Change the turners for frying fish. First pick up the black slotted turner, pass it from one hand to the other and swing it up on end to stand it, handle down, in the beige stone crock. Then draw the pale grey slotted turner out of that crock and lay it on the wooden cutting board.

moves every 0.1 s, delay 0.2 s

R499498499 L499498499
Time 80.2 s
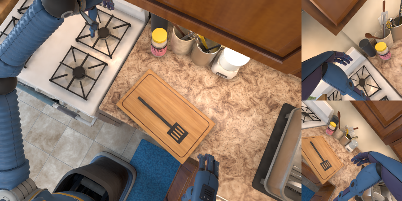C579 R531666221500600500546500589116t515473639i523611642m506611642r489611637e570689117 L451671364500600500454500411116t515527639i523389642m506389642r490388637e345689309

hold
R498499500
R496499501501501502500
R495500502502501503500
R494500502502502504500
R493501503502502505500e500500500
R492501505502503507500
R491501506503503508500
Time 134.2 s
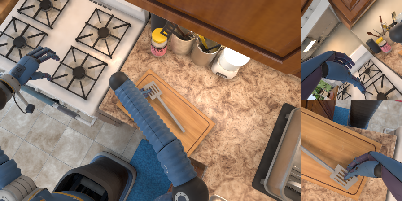C579 R494746312573561530450578463000t515535644i524550642m506549642r489549637e529669207 L402680318519591537458541419070t515501643i523416642m506416642r490415637e278704296

hold
hold
hold
R500498499501500500500t501512499i498493497m500497499
R499498498t499500500i500499500m500499500r500499500
Rt500499500i500501500m500501500r500501500
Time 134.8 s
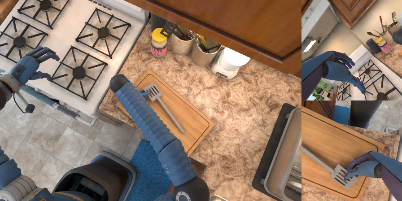C579 R494748311573561530450578464000t515535644i524550642m506549642r489549637e530669207 L402679319519591537458541419070t515501643i523416642m506416642r490415637e278704296

R499498498
R499499498t500501500i500501499m500502499r500502500
R499499498t500499500i500501499r500502500
R498498497t500495501i500505500m500505500r500505500
R495498496t500490501i500509500m500508501r500509500
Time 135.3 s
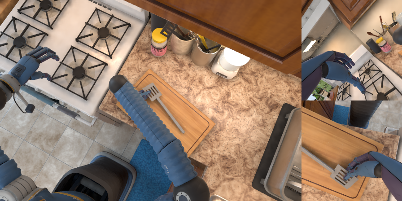C579 R493748311573561530450579464003t515533644i524552642m506551642r489550638e530669207 L402679319519591537458541419070t515501643i523416642m506416642r490415637e278704296

R491497494t500488500i499510500m500510500r500510500
R487494492t500488500i499510500m500509500r500510500e491496505
R486487491t500489499i500509500m500512500r500511500e490492503
R486477492t500489499i500510500m499515500r500511500e490490501
R489465493t500489499i500510500m500515500r500512500e490488498
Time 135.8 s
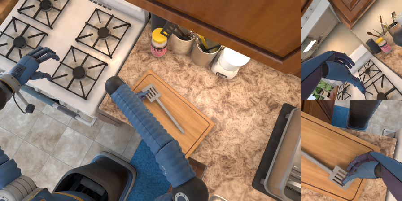C579 R489747309573561530450579464030t515518645i523565642m506562641r489564638e529668207 L402680319519591537458541419070t515501643i523416642m506416642r490415637e278704296

R493456495t500490499i500509500m500511501r500510500e490487496
R497448497e490486494
R500445498e489486494
R501445498e488486495
R501449498e488488497
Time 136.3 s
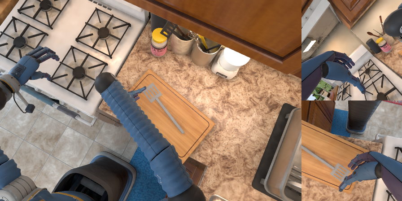C579 R484723307573561531450578464060t515504643i523578642m506579642r489579638e524658202 L402680319519591537458541419070t515501643i523416642m506416642r490415637e278704296

R500460499e489491500
R500474499e491495502
R501487499
R501495498
hold
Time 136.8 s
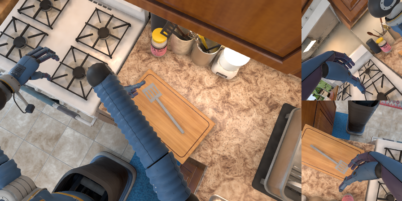C579 R484706307573561531450578464060t515504643i523579642m506579642r489579638e520653199 L402680319519591537458541419070t515501643i523416642m506416642r490415637e278704297

hold
hold
hold
hold
hold
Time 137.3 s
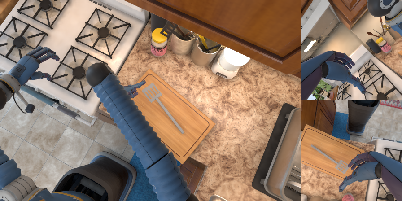C579 R484706306573561530450579464060t515504643i523579642m506579642r489579638e520653199 L402679319519591537458541419070t515501643i523416642m506416642r490415637e278704296

hold
hold
hold
hold
hold
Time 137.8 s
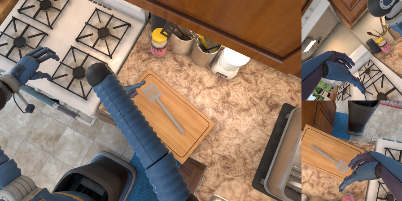C579 R484706307573561530450579464060t515504643i523579642m506579642r489579638e520653199 L402679319519591537458541419070t515501643i523416642m506416642r490415637e278704296

done
